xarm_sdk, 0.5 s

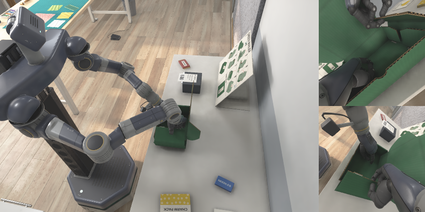R 592 -18 106, -5 -28 -96, 16 94 -29, 0, tips 17 38 102, 19 50 111, 7 45 62, -10 43 56, -22 42 51. L 543 120 7, 9 -3 -100, -99 12 -10, 0, tips 33 -78 94, 29 -104 123, 5 -40 64, -10 -38 59, -22 -37 55. Base. Camera 726 -608 973, -20 64 -74, 97 21 -8
right.set_servo_cartesian([591.6, -17.6, 105.6, -163.4, -0.3, 170.2])
right.set_gripper_position(0)
right.move_thumb(16.7, 38.5, 101.8)
right.move_index(19.1, 50.3, 111.0)
right.move_middle(6.6, 45.1, 62.2)
right.move_ring(-10.2, 42.9, 55.7)
right.move_little(-22.0, 42.2, 50.9)
left.set_servo_cartesian([543.1, 120.3, 6.7, -174.4, -1.1, -97.1])
left.set_gripper_position(0)
left.move_thumb(33.1, -77.6, 94.4)
left.move_index(29.0, -103.9, 123.3)
left.move_middle(5.0, -40.2, 63.8)
left.move_ring(-9.7, -38.0, 58.9)
left.move_little(-22.0, -37.4, 54.6)
base.move(0.0, 0.0, 0.0)

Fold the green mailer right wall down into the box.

right.set_servo_cartesian([593.6, -16.2, 104.0, -163.2, -0.3, 170.0])
right.move_thumb(19.5, 50.9, 95.8)
right.move_index(24.9, 28.4, 87.0)
right.move_middle(6.6, 45.2, 62.1)
right.move_ring(-10.5, 42.3, 56.1)
right.move_little(-21.6, 42.2, 51.1)
left.set_servo_cartesian([537.7, 120.8, -12.7, -179.8, 0.1, -97.6])
left.move_thumb(32.8, -77.6, 94.7)
left.move_index(28.6, -85.8, 126.2)
left.move_middle(5.0, -40.2, 63.7)
left.move_ring(-9.7, -37.5, 59.3)
left.move_little(-21.7, -37.5, 55.3)
base.move(0.1, 0.4, 0.0)
